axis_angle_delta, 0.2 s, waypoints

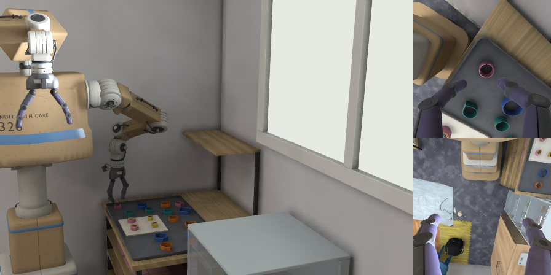R 283 25 513, 0 0 -100, 0 100 0, 126, tips 0 -74 146, 0 74 147. L -214 376 57, 1 -1 -100, -56 83 -1, 47, tips 0 32 146, 0 -32 146. Base. Camera 1780 -155 781, -88 43 -21, 43 90 1

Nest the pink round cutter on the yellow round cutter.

right position: 0.0 0.0 0.0; rotation: 0.56 -0.83 -0.02 0.1
left position: -1.3 0.0 -1.2; rotation: 0.08 0.09 -0.99 3.8; gripper: 4.8; thumb: 0.0 0.1 0.0; index: 0.0 0.0 0.0
base: 0.0 0.0 -0.1
